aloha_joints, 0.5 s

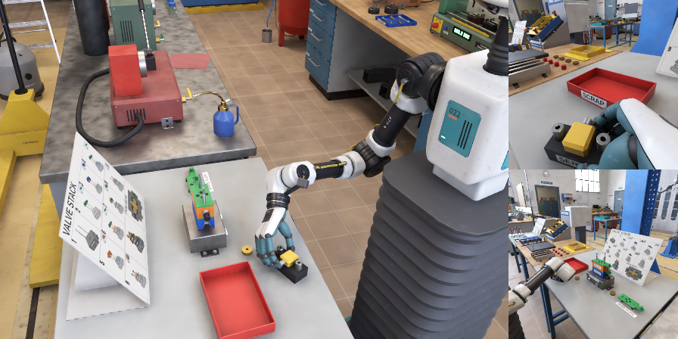R joints -4 20 111 63 -64 1, 415 -149 845, -8 66 -74, 96 24 11, 39, tips 14 19 124, 20 74 126, 4 73 125, -12 72 121, -27 70 109. Torso joints 382. Base. Camera 906 539 1725, -41 -71 -58, -88 48 2
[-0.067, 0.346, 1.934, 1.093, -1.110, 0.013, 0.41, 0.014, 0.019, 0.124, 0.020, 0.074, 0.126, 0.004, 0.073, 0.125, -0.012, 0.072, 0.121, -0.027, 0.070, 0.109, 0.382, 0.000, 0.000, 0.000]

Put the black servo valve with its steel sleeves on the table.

[-0.065, 0.345, 1.926, 1.094, -1.116, 0.015, 0.45, 0.014, 0.015, 0.124, 0.020, 0.078, 0.126, 0.004, 0.076, 0.125, -0.012, 0.075, 0.121, -0.027, 0.073, 0.109, 0.382, 0.000, 0.000, 0.000]
